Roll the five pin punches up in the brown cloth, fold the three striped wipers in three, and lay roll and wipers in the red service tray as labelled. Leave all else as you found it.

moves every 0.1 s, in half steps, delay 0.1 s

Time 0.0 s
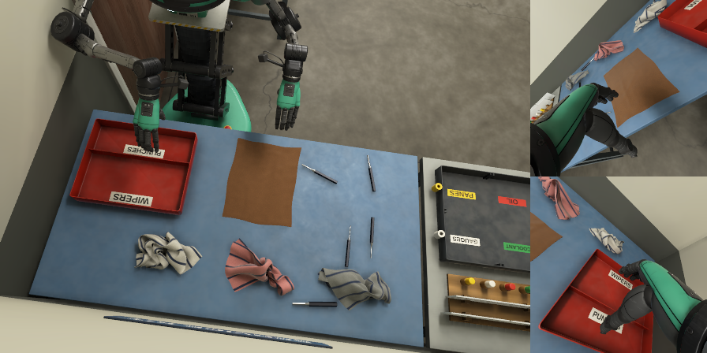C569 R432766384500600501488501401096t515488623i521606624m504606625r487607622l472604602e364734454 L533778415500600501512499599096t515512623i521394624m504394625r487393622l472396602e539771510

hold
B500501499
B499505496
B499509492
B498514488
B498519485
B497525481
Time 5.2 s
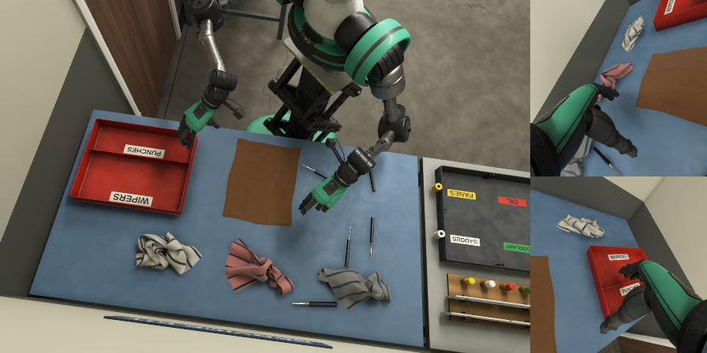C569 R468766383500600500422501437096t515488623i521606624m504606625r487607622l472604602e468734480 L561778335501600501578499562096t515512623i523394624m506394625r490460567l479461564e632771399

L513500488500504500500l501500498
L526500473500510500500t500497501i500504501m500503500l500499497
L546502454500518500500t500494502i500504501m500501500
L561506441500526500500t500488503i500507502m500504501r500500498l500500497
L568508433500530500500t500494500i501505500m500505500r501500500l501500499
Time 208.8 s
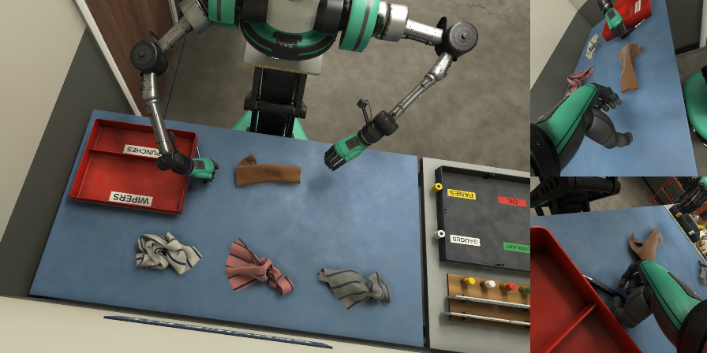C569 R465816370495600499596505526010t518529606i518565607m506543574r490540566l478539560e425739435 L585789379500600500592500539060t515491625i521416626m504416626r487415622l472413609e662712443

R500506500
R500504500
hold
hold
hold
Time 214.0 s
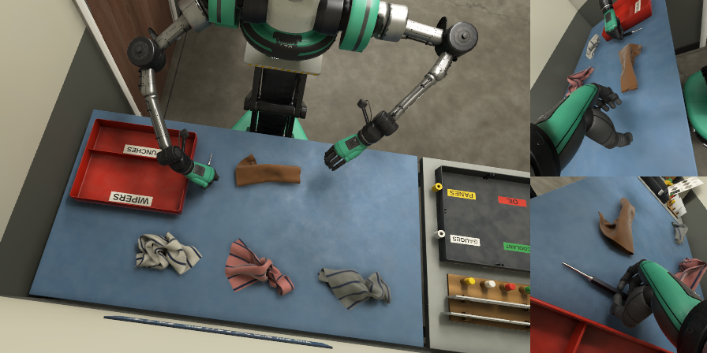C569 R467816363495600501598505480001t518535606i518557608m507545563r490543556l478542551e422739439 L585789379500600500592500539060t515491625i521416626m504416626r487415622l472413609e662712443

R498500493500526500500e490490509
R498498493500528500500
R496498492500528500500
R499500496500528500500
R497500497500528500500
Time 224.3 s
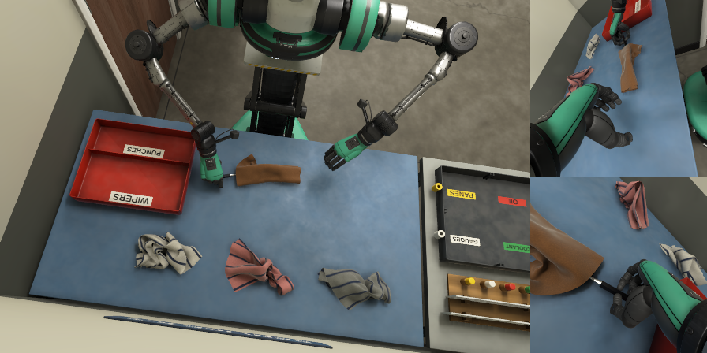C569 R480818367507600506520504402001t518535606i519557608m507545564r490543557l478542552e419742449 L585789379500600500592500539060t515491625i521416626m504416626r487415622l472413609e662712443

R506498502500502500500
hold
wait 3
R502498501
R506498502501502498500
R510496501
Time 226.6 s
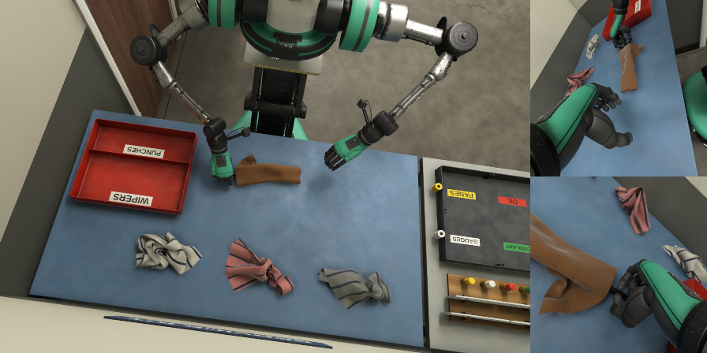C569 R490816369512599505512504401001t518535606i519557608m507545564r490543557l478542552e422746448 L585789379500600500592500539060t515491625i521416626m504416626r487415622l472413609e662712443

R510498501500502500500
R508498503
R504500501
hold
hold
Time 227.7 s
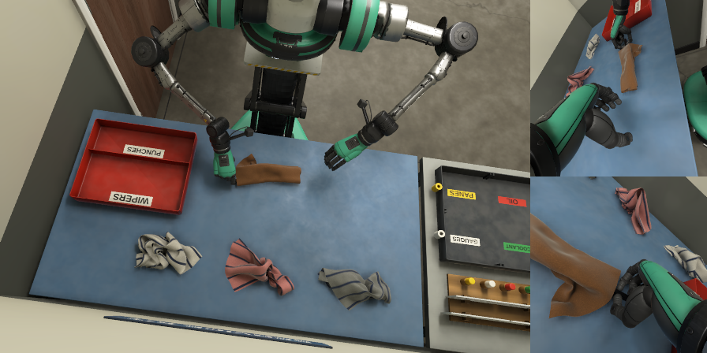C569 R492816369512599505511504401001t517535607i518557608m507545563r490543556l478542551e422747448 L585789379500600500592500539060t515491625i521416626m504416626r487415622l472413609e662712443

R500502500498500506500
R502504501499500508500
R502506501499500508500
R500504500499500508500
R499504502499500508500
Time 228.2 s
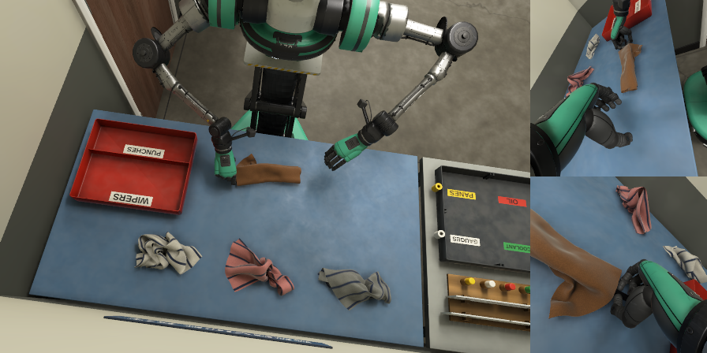C569 R492817369507600504511503401001t517535607i518557608m507545563r490543556l478542551e423748447 L585789379500600500592500539060t515491625i521416626m504416626r487415622l472413609e662712443

hold
R500502500
hold
hold
hold
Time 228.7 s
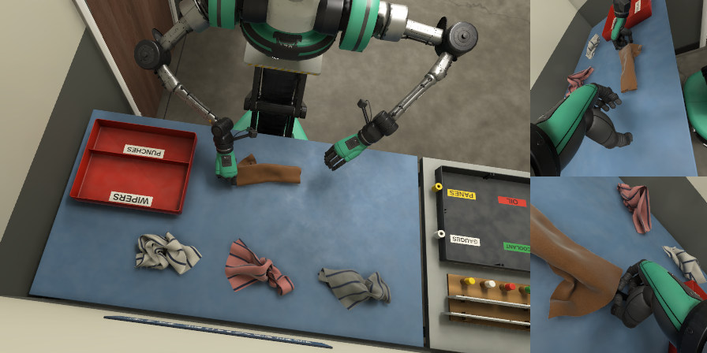C569 R492818369504600504511503401001t517535607i518557608m507545563r490543556l478542551e424749446 L585789379500600500592500539060t515491625i521416626m504416626r487415622l472413609e662712443

R496502501501502503500t500505498i501494496
R489502500t500502499i500498499
R485502499t500499500i500501500
R482502498t500498500
R479502499t500498500i500502500
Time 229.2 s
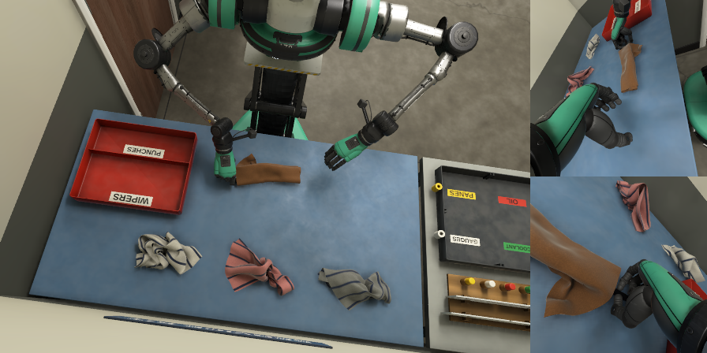C569 R490818369503600504510504401002t517534606i518557608m507545563r490543556l478542551e423748447 L585789379500600500592500539060t515491625i521416626m504416626r487415622l472413609e662712443

R481502500t500497500i500503500
R482500498t500495500i499507500m500499502r500499501l500499501
R482500498m500499505r500499502
R482500498t501499500i500503500m500500506r500498506l501498505
R484500498t501501500m500500506r500499504l501499503
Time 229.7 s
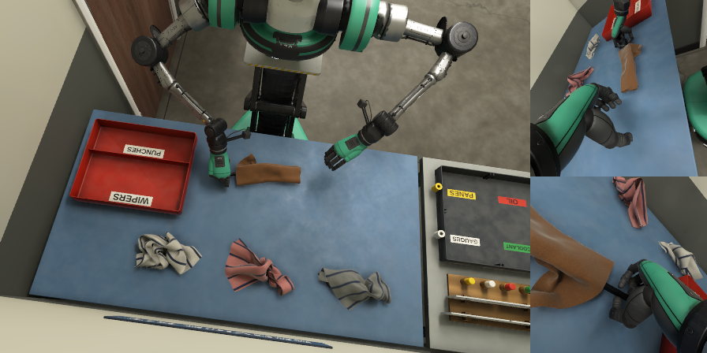C569 R485819369503600505510504401010t517529606i518564608m507544565r490542557l478541551e422746448 L585789379500600500592500539060t515491625i521416626m504416626r487415622l472413609e662712443

R482500498m500500506r500498504l501499506e491486501
R482500498m500499505r500498503
Rr500499503l501499504
R498500499r500500502l500500502
R500500500l500500501
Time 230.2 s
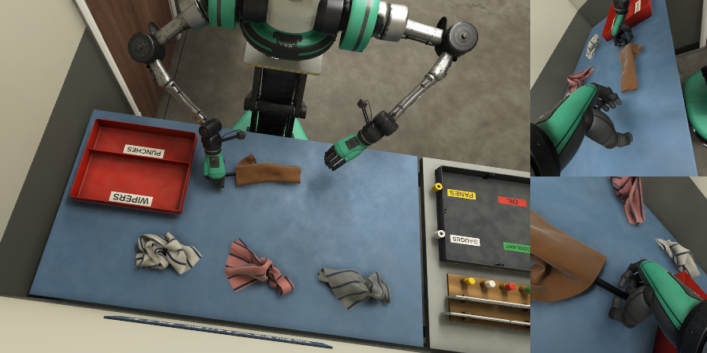C569 R481819368503600504510504401009t517529606i518564608m507544574r490539564l479539559e420744449 L585789379500600500592500539060t515491625i521416626m504416626r487415622l472413609e662712443

Rr500501501
Rt500503500i500497500r500501501
Rt500505500i500495500
Ri500495500r500500501
Ri500495500
Rt500497500i500499500
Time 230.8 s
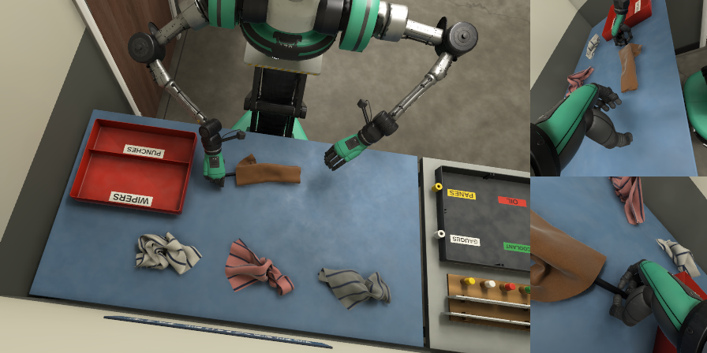C569 R481819368503600504510504401003t518534607i518559608m507543574r490540566l478539560e420744449 L585789379500600500592500539060t515491625i521416626m504416626r487415622l472413609e662712443

Rt500499499i500498498r500500499l500500499
Rt500503498i501496497m500500497r500500497l501500497
hold
Ri501496499m500500497r500500497l501501497
Rt501504499i501496499m500500497r500500497l501500497
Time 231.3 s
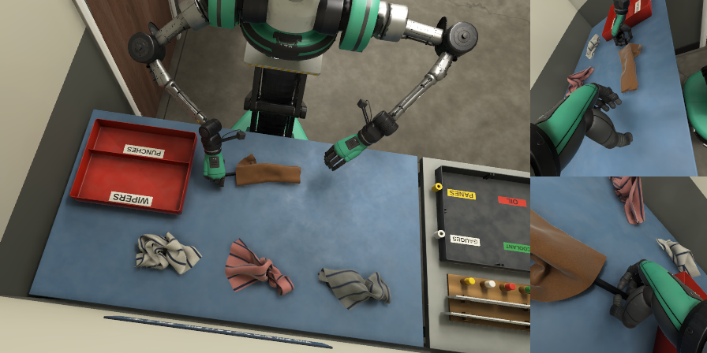C569 R481819368503600504510504401002t517533606i519558607m507543571r490540563l479539557e420744449 L585789379500600500592500539060t515491625i521416626m504416626r487415622l472413609e662712443

Rm500500497r500500497l500500498
Ri500495498m500500497r500500497l500500498
Rt500504498m500500497r500500497l500500498
Rm500500497l500501498
hold
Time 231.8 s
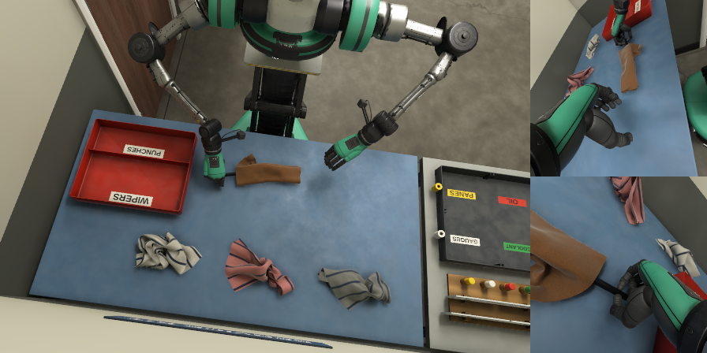C569 R481819368503600504510504401001t518534606i518557608m507544567r491540559l479540553e420744449 L585789379500600500592500539060t515491625i521416626m504416626r487415622l472413609e662712443

Rt500505498i501494498m500501497r499501499l500501499
R502498501t500506497i501493497l500501499
Rt501507497r500501499
R506494500r500501499l500501499
R508492501
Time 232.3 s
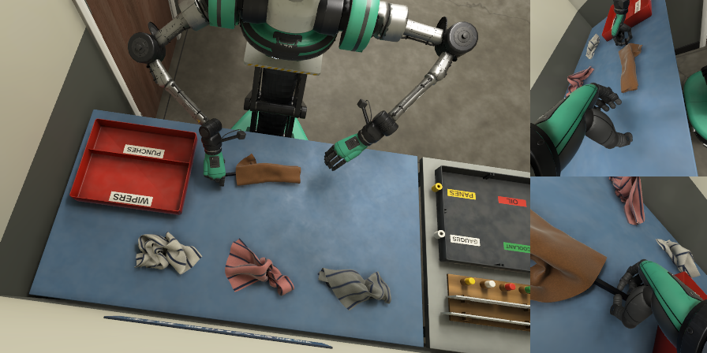C569 R481819368503600504510504401001t518534606i519556608m507545563r490541557l478541552e420744449 L585789379500600500592500539060t515491625i521416626m504416626r487415622l472413609e662712443

R510492501t501504498i501495498m500500501r500502500
R512494502t500505498i501495497l501499501
R513496500
R513498500t500507497i501493496
R510498501
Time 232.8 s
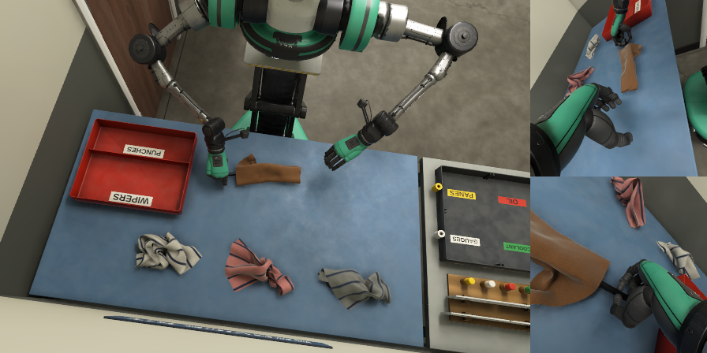C569 R484817368503600504510504401001t518534606i518556608m507545564r490543557l479541552e421745448 L585789379500600500592500539060t515491625i521416626m504416626r487415622l472413609e662712443

R512496502i502492496m500500499r499500499l500501499
R512496502
R513498500
R512498502
R512498502
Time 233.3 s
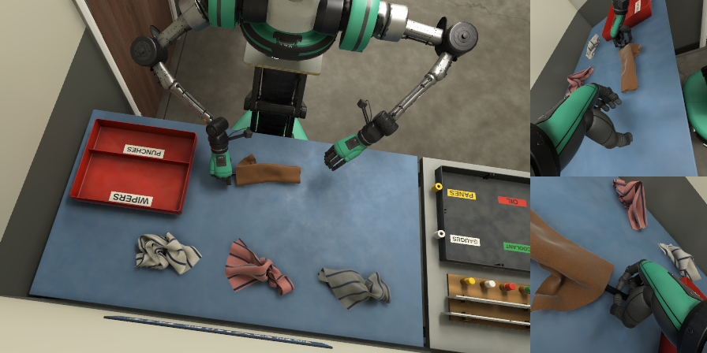C569 R487817369503600504510504401001t518534606i520556609m507545563r490543556l478542551e422746447 L585789379500600500592500539060t515491625i521416626m504416626r487415622l472413609e662712443

R512498502
R512500502
R512500502
R513498500
R515498501
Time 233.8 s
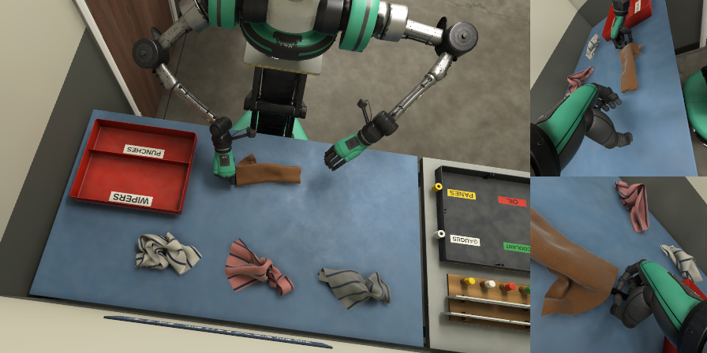C569 R490817369503600504510504401001t517534606i520556609m507545563r490543556l478542551e423747446 L585789379500600500592500539060t515491625i521416626m504416626r487415622l472413609e662712443

R513498500
R508500501
R504498501t501508496r500501499
hold
hold
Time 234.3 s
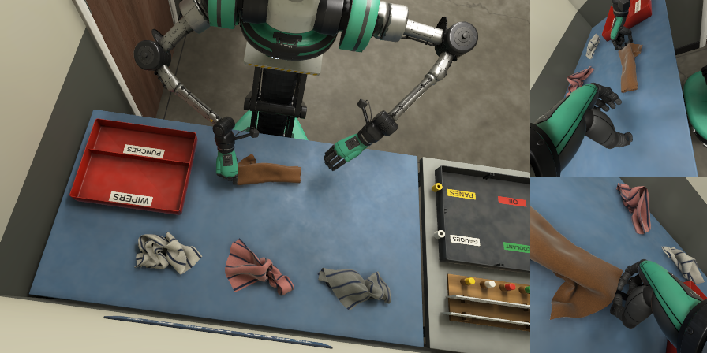C569 R492817369503600504510504401001t518534606i520556609m507545563r490543556l478542551e424748446 L585789379500600500592500539060t515491625i521416626m504416626r487415622l472413609e662712443

R500500500
hold
hold
hold
hold
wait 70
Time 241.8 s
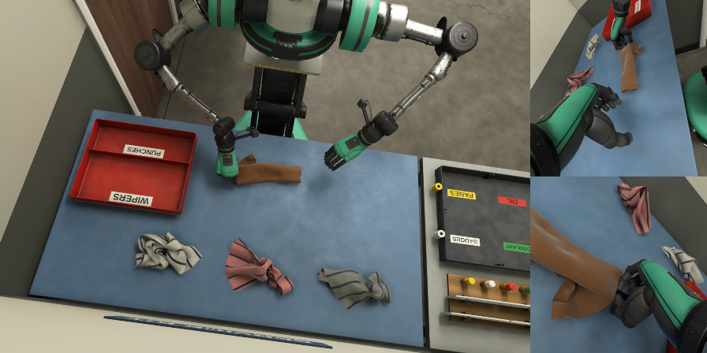C569 R492817369503600504510504401001t518534606i520556609m507545563r490543556l478542551e424748446 L585789379500600500592500539060t515491625i521416626m504416626r487415622l472413609e662712443

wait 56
R500502500
R500504500
R498504499
R498504499
R497504501
R499504502
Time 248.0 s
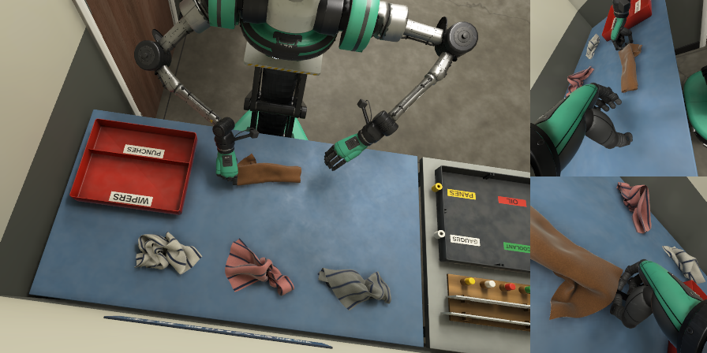C569 R492818369503600504510504401001t518534606i520556609m507545563r490543556l478542551e424749446 L585789379500600500592500539060t515491625i521416626m504416626r487415622l472413609e662712443

hold
R500502500
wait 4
Rt501505498i500496497m500500502r500499502l500499501
Rt500499500i499503498m500499507r500499504l500499503
Rt500495500i498509499m499498508r500497507l501497506
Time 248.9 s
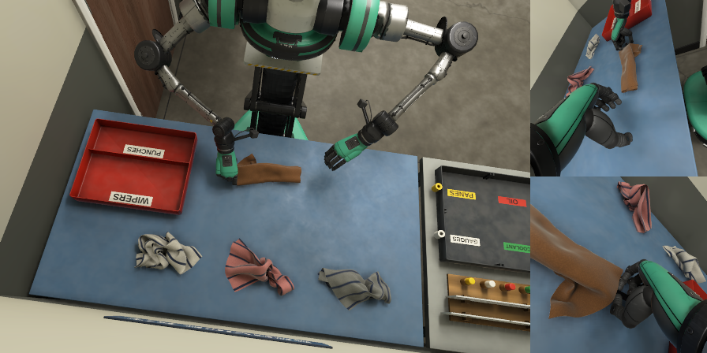C569 R492818369503600504510504401001t518534606i519556608m507544564r490543557l478541552e424749446 L585789379500600500592500539060t515491625i521416626m504416626r487415622l472413609e662712443

Rt500494501i498509500m499499508r500498507l501498507
Rt500494501r500499505
Rt500498500l500500502
Rm500501501r500500502l500500501
hold
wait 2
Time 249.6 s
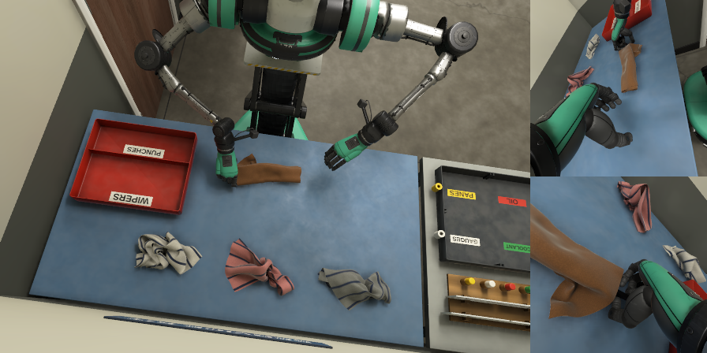C569 R492818369503600504510504401011t518528606i517566608m506543574r490540566l478539559e424749446 L585789379500600500592500539060t515491625i521416626m504416626r487415622l472413609e662712443

Ri500499500
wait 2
R496500501
R490500499
R480500497
R472500496
R465500496
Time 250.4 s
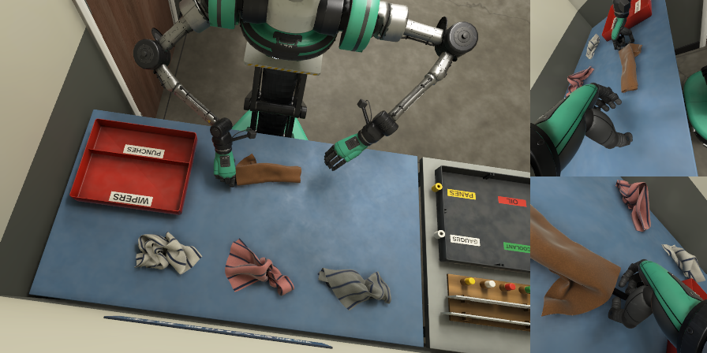C569 R488818369503600504510504401011t518528606i517566608m506544574r490540566l478539560e423747447 L585789379500600500592500539060t515491625i521416626m504416626r487415622l472413609e662712443

R465500498
R465500498
R467500497
R467500497
R469500498
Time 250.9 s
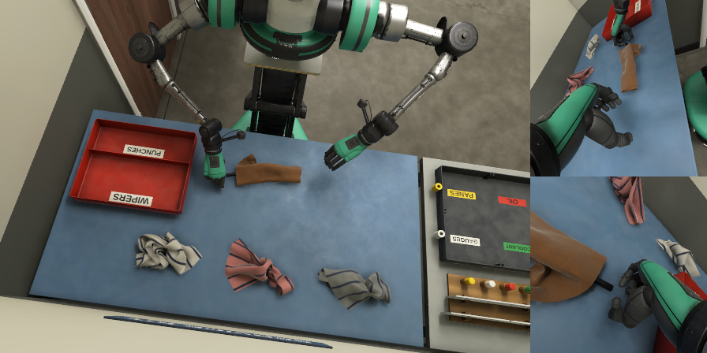C569 R480819368503600505510504401011t518528606i517566608m506544574r490540566l478539560e420745449 L585789379500600500592500539060t515491625i521416626m504416626r487415622l472413609e662712443

R475500498
R484500498
hold
hold
hold
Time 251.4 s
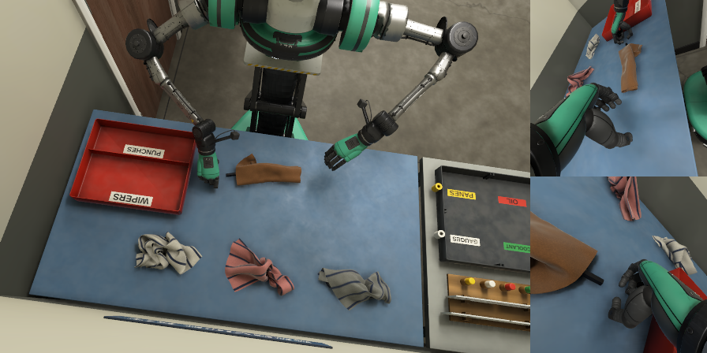C569 R476819368503600504510504401011t518528606i517566608m506544574r490540566l478539560e418743451 L585789379500600500592500539060t515491625i521416626m504416626r487415622l472413609e662712443

R503496499498496499500
R503494499494490498500t500499500i500501500
R503488497492484497500
R505484498488478498500
R508482496486474497500
R508482496486472497500t500499500i500501500
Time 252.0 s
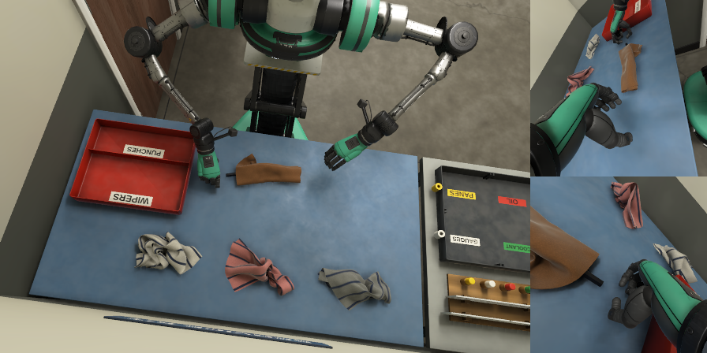C569 R477816367504600498523497403013t518527606i517567608m506544574r490540566l478539560e417740453 L585789379500600500592500539060t515491625i521416626m504416626r487415622l472413609e662712443

R510482497487472495500
R510484497485472495500t500499500
R507488498485470495500e490476499
R507490498487470495500t500499500i500501500
R506490500487472495500
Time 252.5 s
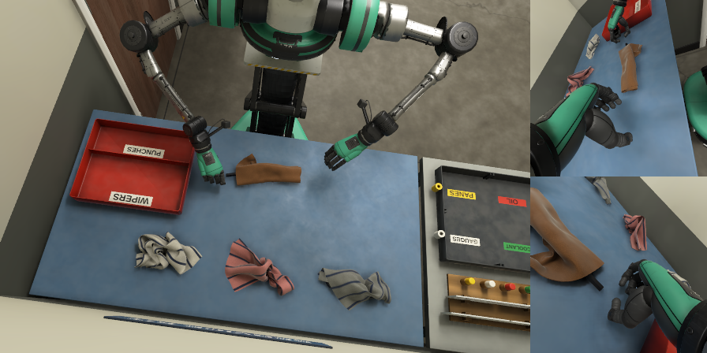C569 R479813366509599488545485412014t518527606i517568608m506544574r490540566l478539560e415736454 L585790379500600500592500539060t515491625i521416626m504416626r487415622l472413609e662712443

R508494501487472495500
R506496500491476497500
R503498499493482495500
R504500501495484496500
R502500501497482497500
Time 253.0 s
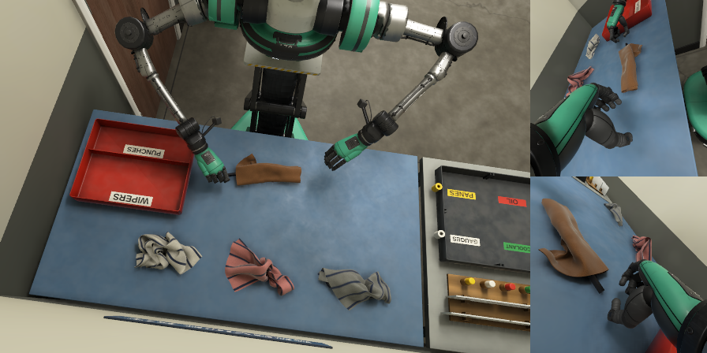C569 R481811365517597481562475426015t518526606i517569608m506544574r490540566l478539560e413730451 L585789379500600500592500539060t515491625i521416626m504416626r487415622l472413609e662712443

R503500499498480495500
R506498500496476492500
R507498505494472492500
R507498505494470492500
R508500503494470492500
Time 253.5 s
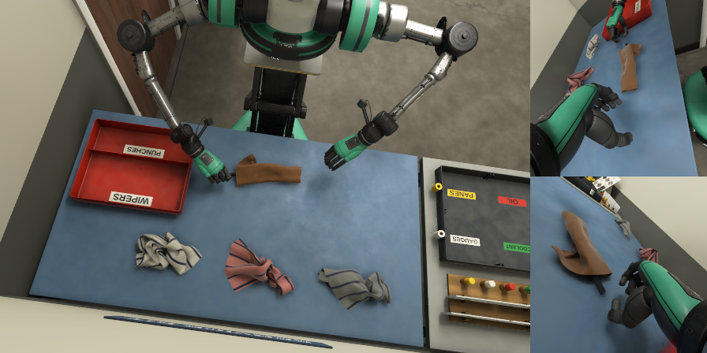C569 R482811365525595482573469439015t518526606i517569608m506544574r490540566l478539560e415734451 L585789379500600500592500539060t515491625i521416626m504416626r487415622l472413609e662712443

R508498503494470492500
R506498502494470492500
R505498504493468491500e517518483
R505500504495468490500
R506500502494470492500
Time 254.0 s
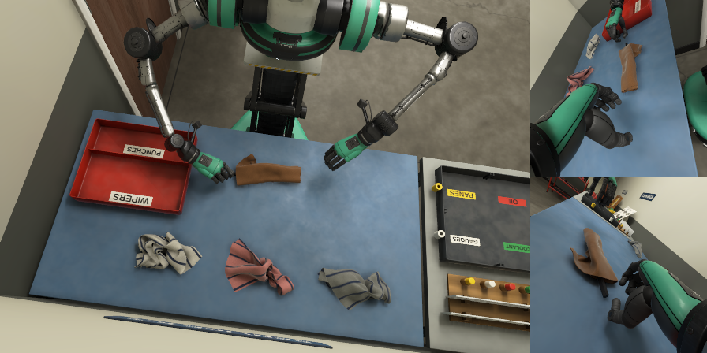C569 R484811367537592486584461463015t518526606i517569608m506544574r490540566l478539560e418741450 L585789379500600500592500539060t515491625i521416626m504416626r487415622l472413609e662712443

R508502503496470492500
R508502503496470492500
R506504502498468493500
R505508504499468496500
R505512504499470496500
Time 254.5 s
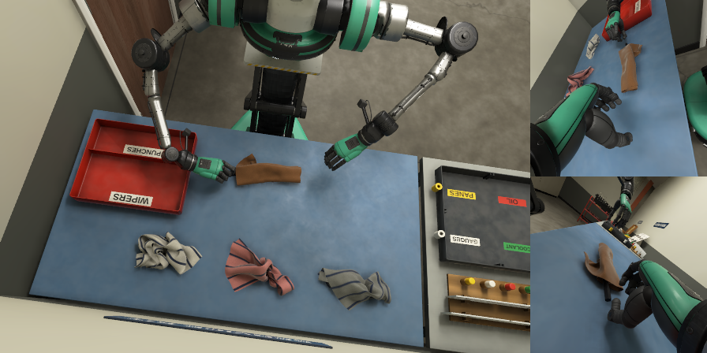C569 R486811368547588494587453489015t518526606i517569608m506544574r490540566l478539560e424746442 L585789379500600500592500539060t515491625i521416626m504416626r487415622l472413609e661712443

R506514502501472496500
R506512502501476498500
R504508501501484498500
R501504503500492500500
hold
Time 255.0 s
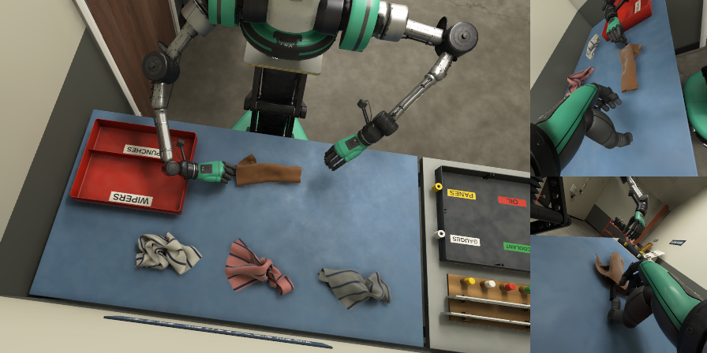C569 R487814369550586505586450509015t518526606i517569608m506544574r490540566l478539560e433749433 L585790379500600500592500539060t515491625i521416626m504416626r487415622l472413609e661712443

hold
hold
R501500498t499499500
R504502499499500504500t499498500i499502499
R511504500499500508500t499498500e492490497
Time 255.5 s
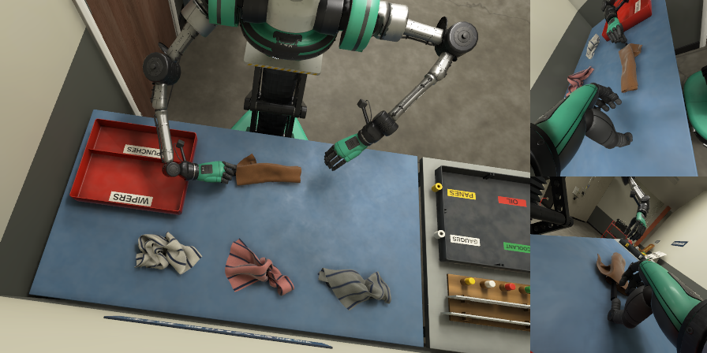C569 R488814369549587505587451509016t517525606i517569608m506544574r490540566l478539560e433749433 L585789379500600500592500539060t515491625i521416626m504416626r487415622l472413609e661712443

R513504500499500510500t500498500i500501500
R515504501499500508500
R517502500t500499500
R517502500
R518502502
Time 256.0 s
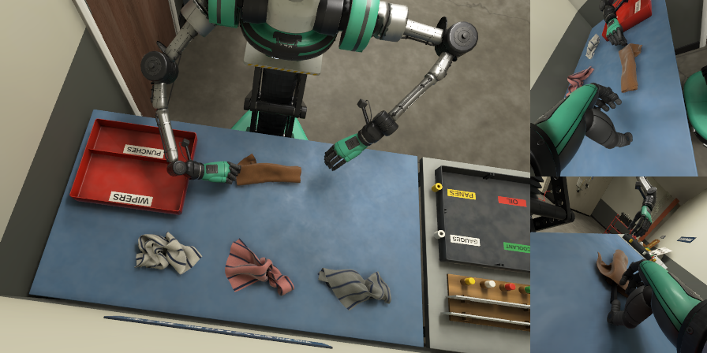C569 R491815369543590505589456510019t517523606i517570608m506544574r490540566l478539560e432747433 L585789379500600500592500539060t515491625i521416626m504416626r487415622l472413609e662712443

R518502502
R518502502
R518502502
R518502504
R520502505t500501500
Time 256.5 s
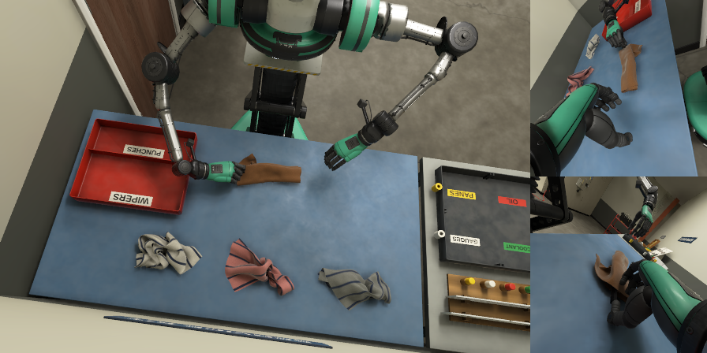C569 R495815369543590505589456510019t517523606i517570608m506544574r490540566l478539560e432748433 L585789379500600500592500539060t515491625i521416626m504416626r487415622l472413609e662712443

R518502502
R518502502
R518500502
R518500504
R518500502
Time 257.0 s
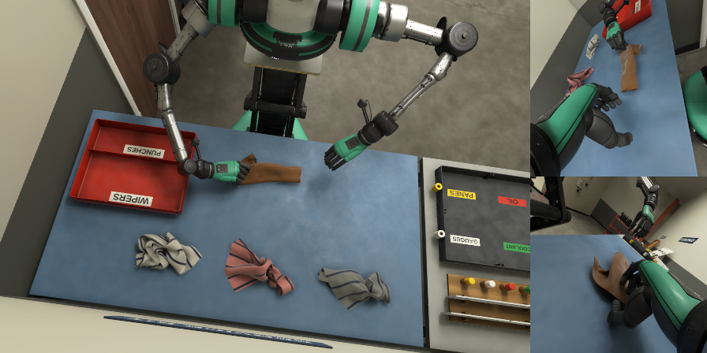C569 R499815370543590505589456510019t517523606i517570608m506544574r490540566l478539560e433748432 L585789379500600500592500539060t515491625i521416626m504416626r487415622l472413609e662712443

R516500502
R516500502
R518500502
R518500502t500501500
R518498502
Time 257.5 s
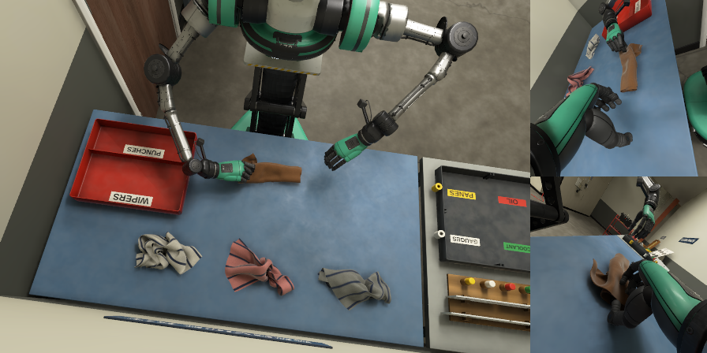C569 R503815370544590505589456510019t517523606i517570608m506544574r490540566l478539560e434749432 L585789379500600500592500539060t515491625i521416626m504416626r487415622l472413609e662712443

R516498503
R512498502
R506498500
hold
hold
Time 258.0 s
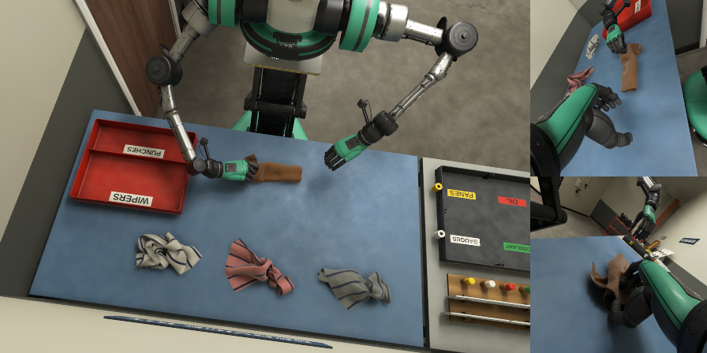C569 R506815370544590505589456510019t517523607i517570608m506544574r490540566l478539560e434750432 L585789379500600500592500539060t515491625i521416626m504416626r487415622l472413609e662712443

hold
hold
R496500501
R487500500
R477500498e494490500
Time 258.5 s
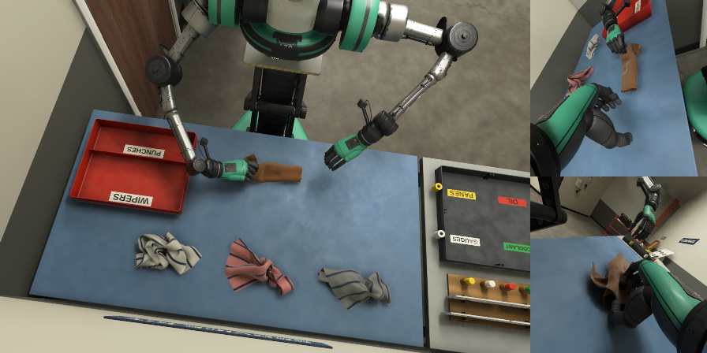C569 R506815370544590505589456510018t517524606i517570608m506544574r490540566l478539560e434750432 L585789379500600500592500539060t515491625i521416626m504416626r487415622l472413609e662712443

R469498498
R465496496
R467494497t500499500i500501500
R469486498500508500500
R473478499500516500500t500498500i500502500
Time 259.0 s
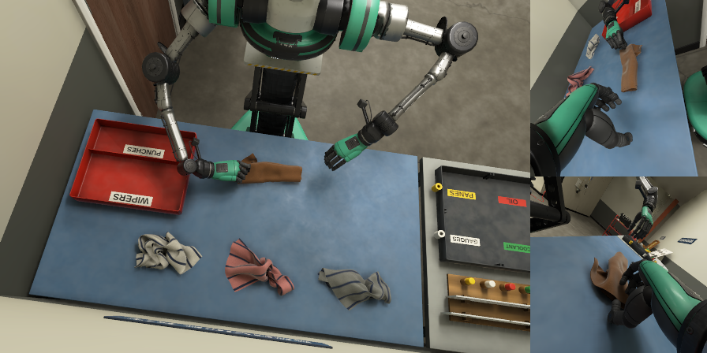C569 R498814370544590504589456509018t517524606i517570608m506544574r490540566l478539560e432748433 L585790379500600500592500539060t515491625i521416626m504416626r487415622l472413609e662712443

R478474501501522503500
R485474501501524503500t500498500i500502500
R489476502502526505500
R493478502504528508500t499498500i499502500
R495482502505530510500
